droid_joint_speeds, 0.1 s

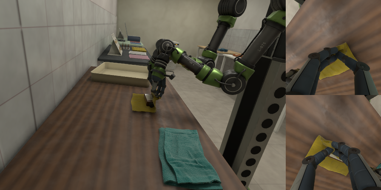R joints -22 12 101 -30 -102 -120, 507 -84 910, -14 9 -99, -66 73 16, 0, tips 0 -8 145, 12 3 147, -12 4 147. L joints -23 12 102 -30 -104 -119, 502 81 917, -15 -11 -98, 63 76 -18, 0, tips 0 15 143, 12 3 145, -12 3 144. Torso joints 661. Base. Camera 658 933 1249, -8 -92 -37, -99 4 10

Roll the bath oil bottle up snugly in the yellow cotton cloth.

[0.10, 0.23, -0.43, 0.09, 0.19, 0.00, 1.00, 0.000, 0.000, 0.000, 0.000, 0.000, 0.000, 0.000, 0.000, 0.000, 0.09, 0.31, -0.58, 0.06, 0.15, -0.01, 1.00, 0.000, 0.000, 0.000, 0.000, 0.000, 0.000, 0.000, 0.000, 0.000, 0.000, 0.000, 0.000, 0.00]
